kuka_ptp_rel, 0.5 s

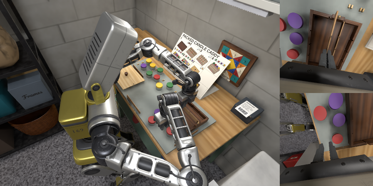R joints 89 36 -76 125 -83 101 -19, 325 -103 119, 0 0 -100, 95 31 0, 18. L joints 109 9 -109 77 -68 80 -9, 482 7 106, 1 1 -100, 95 31 1, 2. Torso joints 356. Base. Camera 117 -467 818, 15 65 -74, 97 -23 -1

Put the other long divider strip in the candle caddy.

R: PTP_REL {A1 0.00, A2 0.05, A3 0.02, A4 0.08, A5 0.01, A6 -0.01, A7 0.03}
L: PTP_REL {A1 -1.47, A2 -0.62, A3 -0.85, A4 2.11, A5 -1.46, A6 -2.34, A7 2.56}
L: GRIP(0.2)
